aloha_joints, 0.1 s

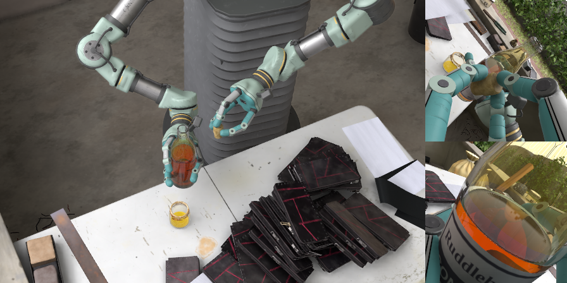R joints 42 55 -80 109 111 93 -8, 583 -374 130, 95 -32 0, -32 -95 0, 58, tips 0 -39 153, 30 21 147, -30 20 148. L joints 96 -1 -124 99 -9 -48 -52, 525 -250 220, 49 -84 -22, -8 -30 95, 17, tips 0 9 146, 18 -9 149, -18 -9 149. Torso joints 326. Camera 1498 -612 1491, -58 21 -79, 30 95 3
[1.675, -0.024, -2.162, 1.720, -0.160, -0.829, -0.899, 0.12, 0.000, 0.009, 0.146, 0.018, -0.009, 0.149, -0.018, -0.009, 0.149, 0.728, 0.966, -1.402, 1.906, 1.938, 1.618, -0.142, 0.41, 0.000, -0.039, 0.153, 0.030, 0.021, 0.147, -0.030, 0.020, 0.148, 0.326]

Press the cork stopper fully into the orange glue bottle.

[1.819, 0.003, -2.121, 1.678, -0.354, -0.532, -0.923, 0.02, 0.000, 0.007, 0.145, 0.009, -0.007, 0.147, -0.010, -0.006, 0.147, 0.730, 0.969, -1.400, 1.913, 1.948, 1.618, -0.146, 0.30, 0.000, -0.020, 0.151, 0.022, 0.010, 0.146, -0.021, 0.009, 0.146, 0.326]
